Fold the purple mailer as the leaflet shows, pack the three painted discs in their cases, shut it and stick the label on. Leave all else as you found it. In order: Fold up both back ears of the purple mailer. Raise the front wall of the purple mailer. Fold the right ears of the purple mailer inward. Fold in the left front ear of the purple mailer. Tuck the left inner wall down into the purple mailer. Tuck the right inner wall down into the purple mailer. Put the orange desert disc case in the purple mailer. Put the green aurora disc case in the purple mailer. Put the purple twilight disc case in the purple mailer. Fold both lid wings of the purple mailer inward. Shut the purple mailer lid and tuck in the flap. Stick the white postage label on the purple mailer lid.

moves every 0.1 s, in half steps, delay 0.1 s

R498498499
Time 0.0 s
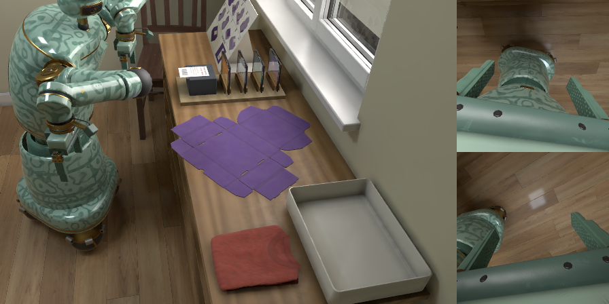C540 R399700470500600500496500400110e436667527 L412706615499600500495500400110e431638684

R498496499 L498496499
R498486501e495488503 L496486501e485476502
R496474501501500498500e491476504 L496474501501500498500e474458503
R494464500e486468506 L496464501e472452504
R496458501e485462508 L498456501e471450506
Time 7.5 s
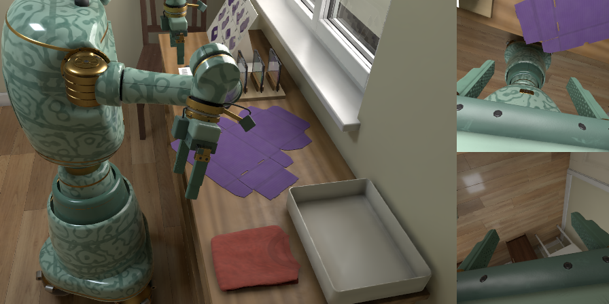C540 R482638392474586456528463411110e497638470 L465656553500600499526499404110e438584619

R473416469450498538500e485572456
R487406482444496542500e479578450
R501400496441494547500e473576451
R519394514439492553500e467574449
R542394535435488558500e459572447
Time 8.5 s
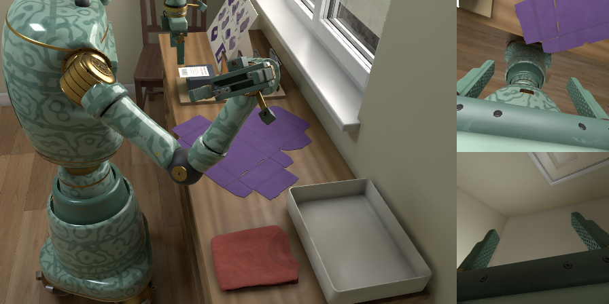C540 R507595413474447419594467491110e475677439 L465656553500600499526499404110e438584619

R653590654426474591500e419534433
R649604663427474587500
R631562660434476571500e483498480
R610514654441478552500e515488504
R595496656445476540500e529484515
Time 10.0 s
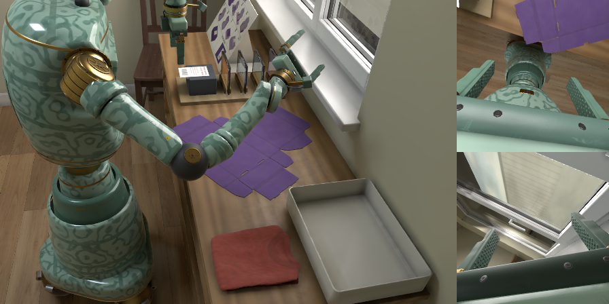C540 R564638536560473576558579482110e481669441 L465656553500600499526499404110e438584619

R473586565439468524500
R466582546441470523500
R464580525442472521500
R462576508444472519500
R462568493445474518500
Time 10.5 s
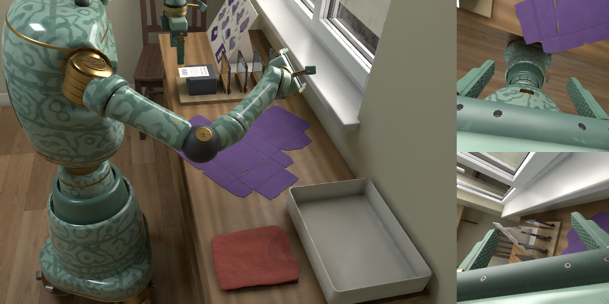C540 R555663549535531588552572454110e488658445 L465656553500600499526499404110e438584619

R464560479448476516500
R468550468448478514500
R470542458451480513500
R473534451453482512500
R476526445455482510500
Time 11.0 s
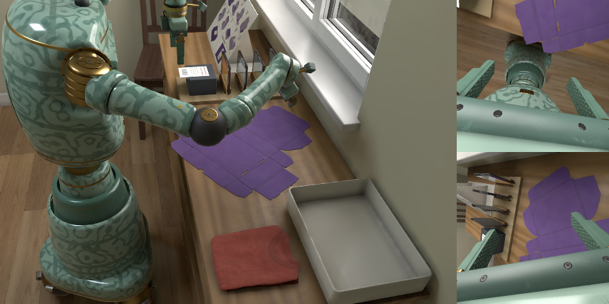C540 R547678541512573567555551434110e492648449 L465656553499600499526499404110e438584619

R481518443458484509500
R485510444460486507500
R487504444463486506500
R491498445467488505500
R494494448470490504500
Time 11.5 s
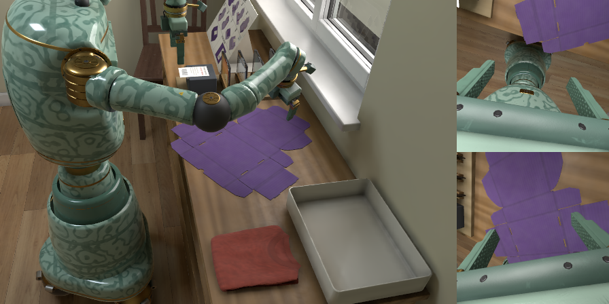C540 R543682523499594533563527427110e494638451 L465656553499600499526499404110e438584619

R495492453472490504500
R496492457476492504500
R496490462480494503500
R497490466483494501500
R499492473485494502500
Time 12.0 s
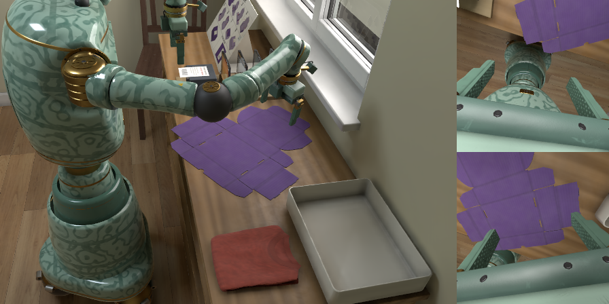C540 R543680512495599514567513427110e494633453 L465656553499600499526499404110e438584619

R500492479489496501500
R498494485492498500500
R498496491
hold
hold
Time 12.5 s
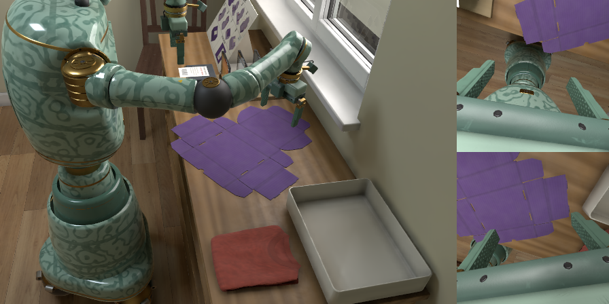C540 R543678508495600506569508428110e494631453 L465656553500600499526499404110e438584619

hold
hold
hold
R498498501
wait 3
R500510500e504516501 L500510500e502508501
R500528500499500502500e509534498 L502528501e508524500
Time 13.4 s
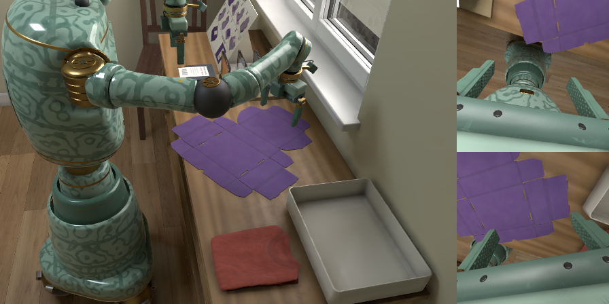C540 R543678508495600506569508428110e494632453 L465656553500600499526499404110e438585619

R500542500e512544495 L502540501e510536503
R502542501e511544491 L502540501e510538503
R498530499e509534490 L498530499e506530502
R496510499501500498500 L494514498e500512500
hold
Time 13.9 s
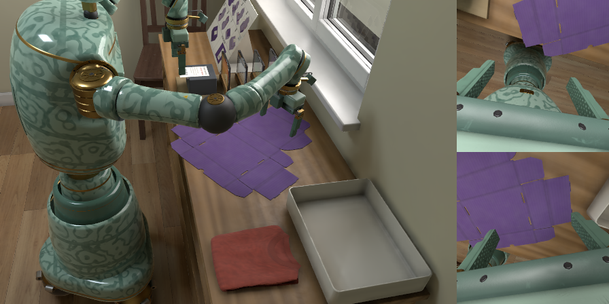C540 R543688508494600506569508428110e497641451 L465666553499600499526500404110e440592620

hold
hold
hold
R501506502500500500477 L502504501500498500487
R515538513 L523526500498490499500
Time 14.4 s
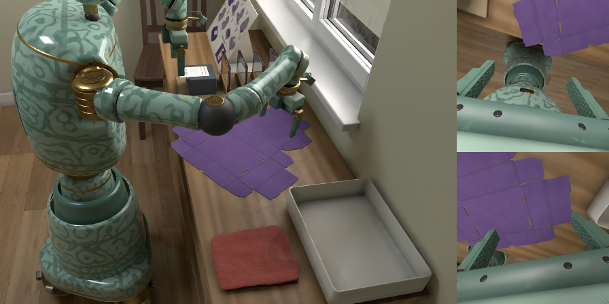C540 R543688508495600506569508428110e497641451 L465666553500600499526499404110e440592619

R531574521500498500460 L547552503498482499480
R542592529500498500478 L556572514498478499500
R541592531500498500488 L552580528497476497487
R535592529 L548580535497476495500
R532596526 L548580537497476497487
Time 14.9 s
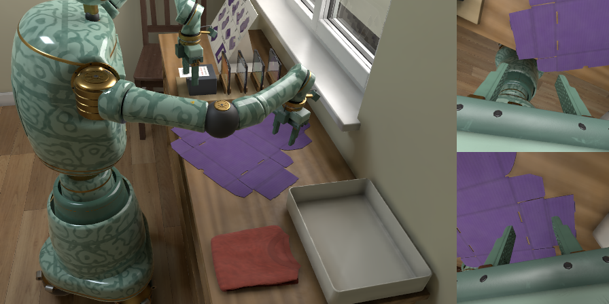C540 R552709515493600506570509429056e500654466 L478683557501600497544497410071e449603621

R526600518 L548580535497478497500
R516596511499500498500 L550580535497478495500
R507558504 L550580535497476495500
R502518501 L548580535497476497500
L545582532499480498500
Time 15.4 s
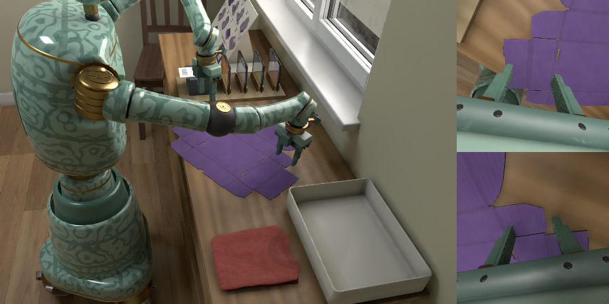C540 R557730518494600505570508429056e498663478 L490703566503600495561494421058e454615624

L542586529499486498497
L531592521499492498500
R499500502 L518592516
R499512502 L507570506e509566505
R498522499 L501542502e502544509
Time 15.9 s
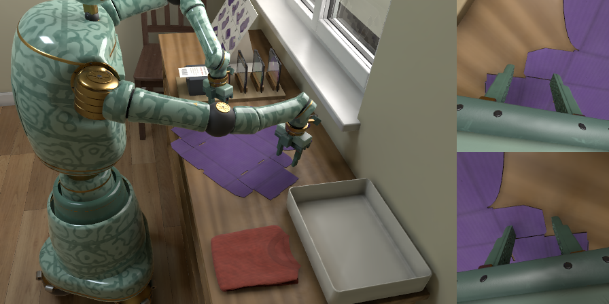C540 R557731518494600505571508430056e498664479 L500730573505600494569493428055e460637624

R498516499 L500518500e501520502
hold
hold
hold
R495502505 L511506491
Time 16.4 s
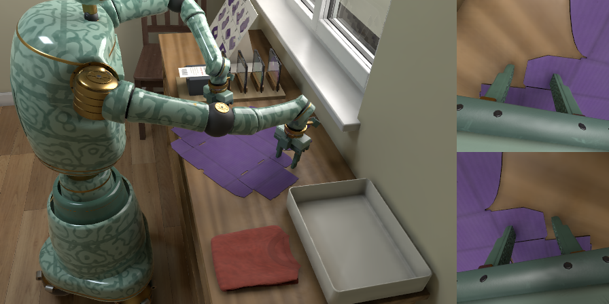C540 R557733519495600505571507430056e498665479 L500732573505600495570493429055e460638624

R489500509 L520500483499498498500
R487498511 L522498481
R488498507 L512500487
R493498504 L506500493497500497500
hold
